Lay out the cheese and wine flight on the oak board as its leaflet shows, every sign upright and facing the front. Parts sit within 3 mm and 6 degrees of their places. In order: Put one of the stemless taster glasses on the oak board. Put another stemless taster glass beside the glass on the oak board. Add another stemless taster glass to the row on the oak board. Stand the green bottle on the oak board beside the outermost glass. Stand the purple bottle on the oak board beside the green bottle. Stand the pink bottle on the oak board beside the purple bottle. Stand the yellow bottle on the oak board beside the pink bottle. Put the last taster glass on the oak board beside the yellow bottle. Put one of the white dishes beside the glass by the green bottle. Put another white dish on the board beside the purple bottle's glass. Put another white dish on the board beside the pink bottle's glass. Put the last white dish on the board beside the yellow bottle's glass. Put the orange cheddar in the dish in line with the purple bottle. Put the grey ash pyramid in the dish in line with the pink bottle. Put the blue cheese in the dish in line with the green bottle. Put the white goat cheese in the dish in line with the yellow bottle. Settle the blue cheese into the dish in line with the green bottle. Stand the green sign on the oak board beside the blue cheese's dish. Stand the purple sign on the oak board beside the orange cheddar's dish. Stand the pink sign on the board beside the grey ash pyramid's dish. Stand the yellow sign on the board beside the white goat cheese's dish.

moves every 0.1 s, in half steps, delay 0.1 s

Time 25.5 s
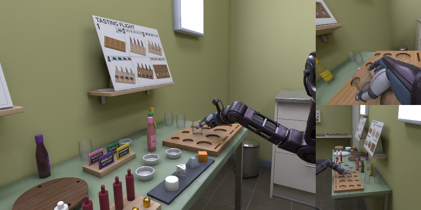C510 R545566470420554527533501594046t513500605i513580606m505536558r492534550l482534546e628573409

R544454482m500500504r500500502l500500503e539482507
R529450488t500501500r500500502l500500501
R512452495m500501502l500500501
R503460497r500500502l500500501
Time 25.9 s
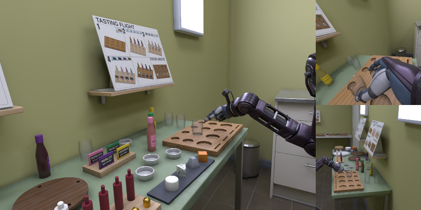C510 R552557468420554527533501594044t513500605i513577606m505536562r492534553l482534548e633570411

R498476499r500500502
hold
Rr500500502l501500501
hold
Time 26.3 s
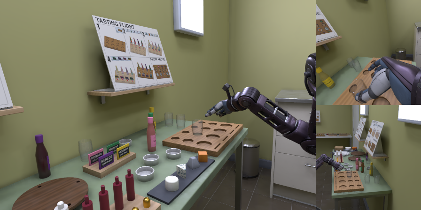C510 R552554468420554527533501594044t513501605i513577606m505537562r492534555l482533550e632569413

hold
Rl500499501 B502498497
B506493486
B512485471
B518476456
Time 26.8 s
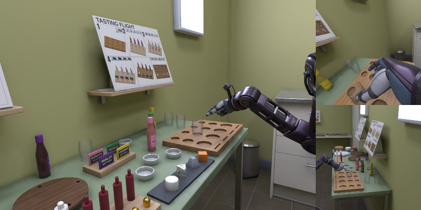C510 R557553473421554531537500593044t513501605i513577606m505537562r492534556l482533551e634569416

B523469444
B526464435
B528460429
B530458425
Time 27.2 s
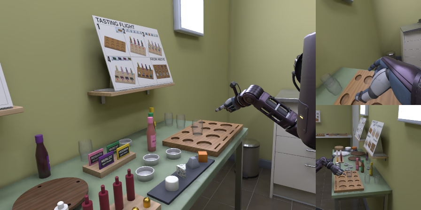C510 R578554499428554545553501585044t513501605i513577606m505537562r492534556l482533551e644569427

B529460427
B527462431
B524467440
B520473450
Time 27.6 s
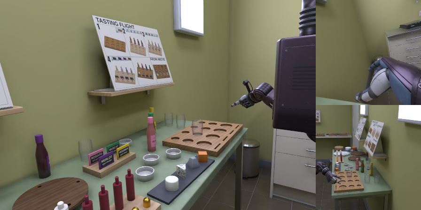C510 R610554523440554559570501571044t513501605i513577606m505537562r492534556l482533551e658569438

B515480463
B509488478
hold
hold
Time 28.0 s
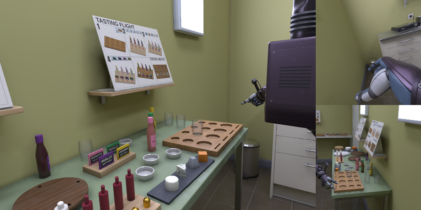C510 R619554528443554562574501567044t513501605i513577606m505537562r492534556l482533551e663569441

hold
hold
hold
R474500499500492500500t500497500i500503500
